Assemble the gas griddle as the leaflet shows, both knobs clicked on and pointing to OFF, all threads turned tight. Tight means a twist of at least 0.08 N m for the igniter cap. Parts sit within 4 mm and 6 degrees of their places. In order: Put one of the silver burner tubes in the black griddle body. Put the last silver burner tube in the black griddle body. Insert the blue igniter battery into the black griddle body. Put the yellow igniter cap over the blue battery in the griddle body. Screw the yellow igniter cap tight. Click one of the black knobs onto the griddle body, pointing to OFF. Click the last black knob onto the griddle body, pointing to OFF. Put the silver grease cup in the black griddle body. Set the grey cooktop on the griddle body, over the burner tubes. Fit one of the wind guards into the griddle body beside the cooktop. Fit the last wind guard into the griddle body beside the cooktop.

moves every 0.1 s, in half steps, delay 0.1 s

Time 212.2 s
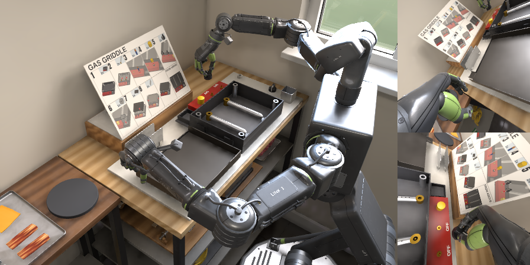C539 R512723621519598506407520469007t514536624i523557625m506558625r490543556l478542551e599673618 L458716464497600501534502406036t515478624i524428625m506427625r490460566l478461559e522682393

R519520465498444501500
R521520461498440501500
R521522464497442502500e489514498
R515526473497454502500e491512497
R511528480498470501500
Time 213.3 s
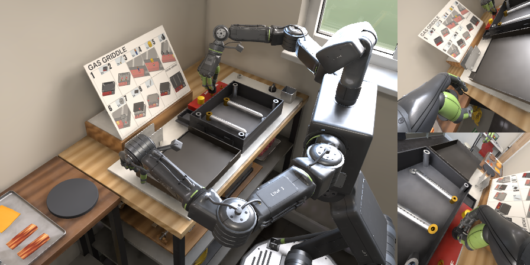C539 R517732610511599513442517420007t514536624i523557625m506558625r490543556l478542551e597679618 L458716464497600501534502406036t515478624i524428625m506427625r490460566l478461559e522682393

R501498502497502502500
R502498503494502502500
R505500507494502502500
R505500504492500503500
R504506502
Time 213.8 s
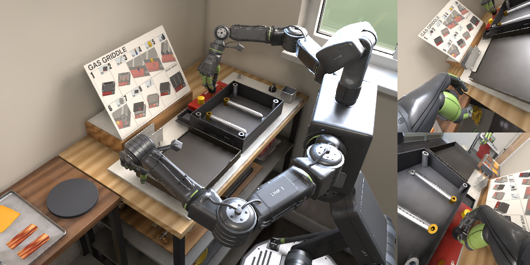C539 R517733611510599509441513420007t514536624i523557625m506558625r490543556l478542551e598680619 L458716464497600501534502406036t515478624i524428625m506427625r490460566l478461559e522682393

R503512501
R502516499
R502514499
hold
R503500501
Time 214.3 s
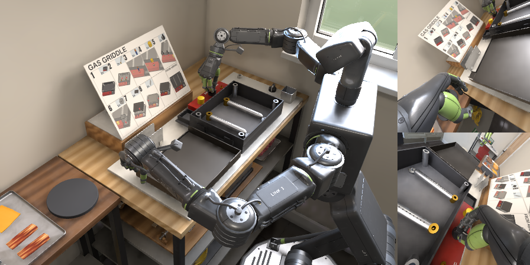C539 R517736611509599507441511420007t514536624i523558625m506558625r490543556l478542551e598682619 L458716464497600501534502406036t515478624i524428625m506427625r490460566l478461559e522682393

hold
hold
R502506499
R502514499
R503520501
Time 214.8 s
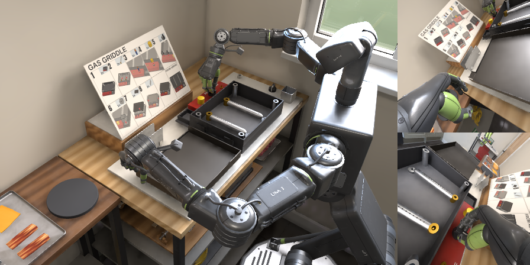C539 R517737611509599507441511420007t514536624i523557625m506558625r490543556l478542551e598682619 L458715464497600502534502406036t515478624i524428625m506427625r490460566l478461559e522682393

R503528501
R501534502
R502540503t503521492i499491497
hold
R505538507
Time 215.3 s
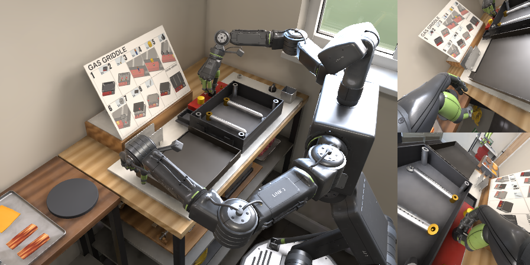C539 R517738610507599507441510420006t514533624i523555624m506555623r490543556l478542551e597684619 L459715464497600502534503406036t515478624i524428625m506427625r490460566l478461559e522682393

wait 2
R506522505
R506508505
R505500507
R505494504e497490499
R504494502
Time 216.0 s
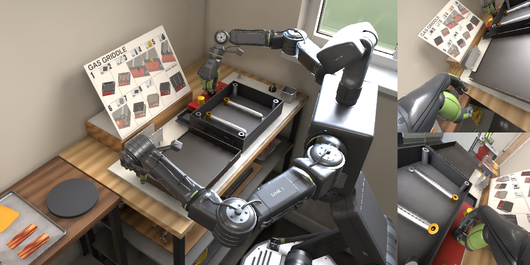C539 R517738611509599507441511420007t515534624i524556625m506556624r490543556l478542551e597683619 L458716464497600501534502406036t515478624i524428625m506427625r490460566l478461559e522682393

hold
hold
Rt502520493i498490496m500492496
hold
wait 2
R504496502499498498500
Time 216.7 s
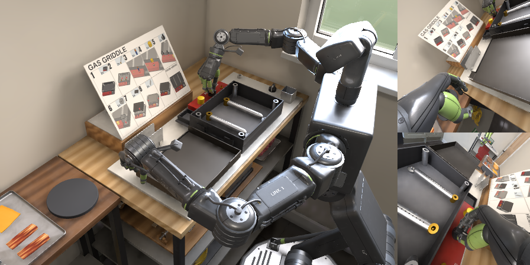C539 R517737611509599507441511420007t515535624i524556625m507556624r490543556l478542551e598682619 L458716464497600501534502406036t515478624i524428625m506427625r490460566l478461559e522682393

R504496502497496499500
R504496502497494499500
R504498502
R504504502500496500500
R504512502
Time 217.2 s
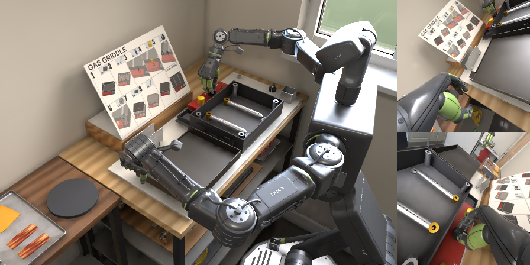C539 R517737611509599505444510418007t515535624i524557625m507556624r490543556l478542551e597683618 L458716464497600502534502406036t515478624i524428625m506427625r490460566l478461559e522682393

R504524502
R505534504499500498500
R503542505t502522492i498491497
R505544507
hold
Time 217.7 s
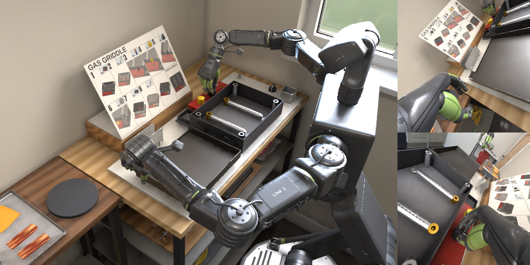C539 R517738610507600504444508418006t515533625i524554624m507554623r490543556l478542551e596684618 L459715463497600502534503406036t515478624i524428625m506427625r490460566l478461559e522682393

hold
R506526508
R506512508
R505502507
R505494504
hold
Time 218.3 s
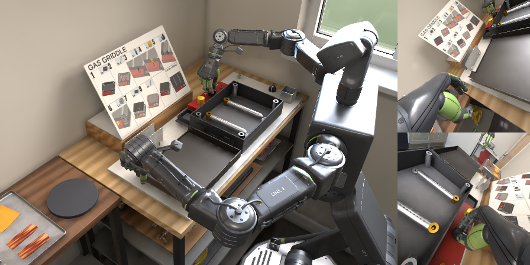C539 R517738611509599504444509417007t516534624i524556625m507556624r490543556l478542551e596684618 L458716464497600501534502406036t515478624i524428625m506427625r490460566l478461559e522682393

hold
hold
R504496502
Rt501520492
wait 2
Rt500510497i498494498m499496498
Rt501500500i500499500m500499500
Rt500498500i500502500m500502500
Rt500496500i500504500m500504500
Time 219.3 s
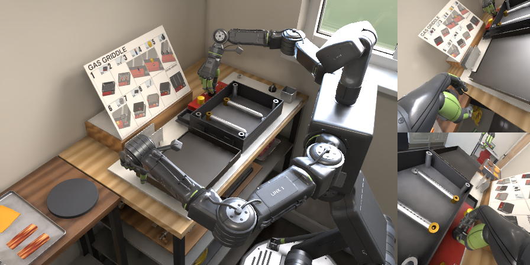C539 R517737611509599505444509417008t516534625i524558626m507557624r490543556l478542551e596683618 L458716464497600502534502406036t515478624i524428625m506427625r490460566l478461559e522682393

Rt500495500i500506500m500506500r500499502l500499501
Rt499496500i500506500m500506501r501496503l501498505
Rt499499500i500503500m500503501r500499505l500499503
Rr500499503l501499505
R503484501r500501505l501499504
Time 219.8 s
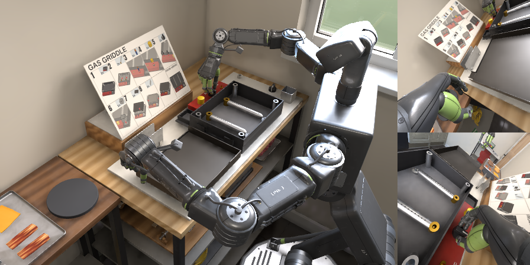C539 R517737612509599505444509417021t515529625i524565626m507565625r490540559l478540554e596683618 L458716464497600501534502406036t515478624i524428625m506427625r490460566l478461559e522682393

R503460505501502502500
R506454530503518505500t500499500m500501500l500499502e521476505
R513468569507540510500r500500502
R518484597509552513500t500498500i499501500m500501500l500500501
R520494606510558515500t500499500r500499501
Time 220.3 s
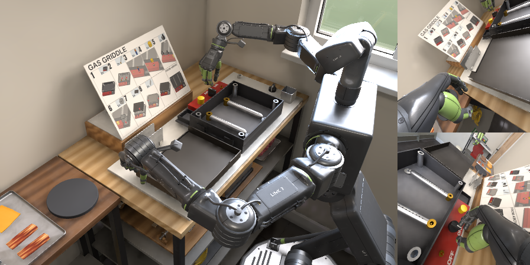C539 R518730619507600507432509427021t515529625i524565626m507565625r490541564l478539559e602680620 L458716464497600502534502406036t515478624i524428625m506427625r490460566l478461559e522682393

R517498598509554513500t500499500i500501500m500501500r500499501
R512498574507542510500
R509498548506528505500
Re507496500
R501498502501502502500
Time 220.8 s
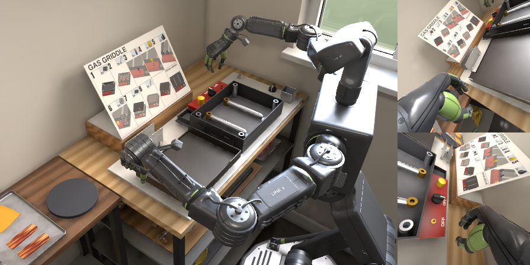C539 R522729642501599513407505463024t515527625i524566626m507566625r490540566l478539560e613681622 L458715464497600501534502406036t515478624i524428625m506427625r490460566l478461559e522682393

hold
hold
B498503497
B491510489
B481521478
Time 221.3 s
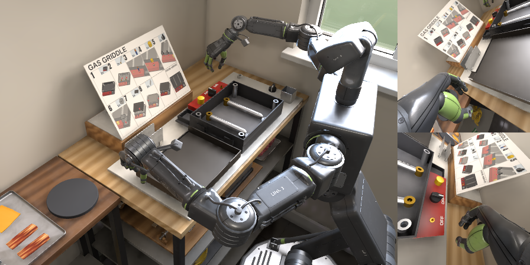C539 R522730643500599513407505464024t515527625i524566626m507566625r490540566l478539560e614680622 L458716465497600501534502406036t515478624i524428625m506427625r490460566l478461559e522682392

R508490490 B473531468
B467539461
B463543456
B461545454
B464542457
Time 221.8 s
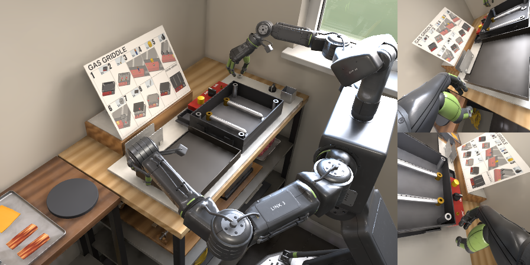C539 R550729631502599513403505476024t515527625i524566626m507566625r490540566l478539560e638680599 L464715462497600502521503402036t515478624i524428625m506427625r490460566l478461559e518682382

B468537462
B475529469
B483520479
B492509490
hold
